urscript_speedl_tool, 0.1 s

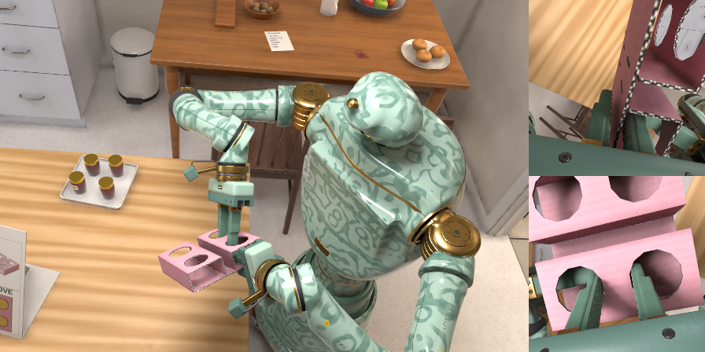R 18 839 530, 2 69 -73, -48 65 60, 30. L 36 845 483, -48 64 59, -32 -76 56, 13. Base. Camera 1225, 9 76 64, 99 -11 0

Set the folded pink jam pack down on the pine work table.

speedl(in_tool([-0.005, 0.009, 0.010, 0.00, 0.00, 0.00]), a=5) # right
rq_move(255) # right
speedl(in_tool([-0.004, -0.005, -0.128, 0.00, 0.00, 0.00]), a=5) # left
rq_move(225) # left
set_base([0.000, 0.000, 0.00])
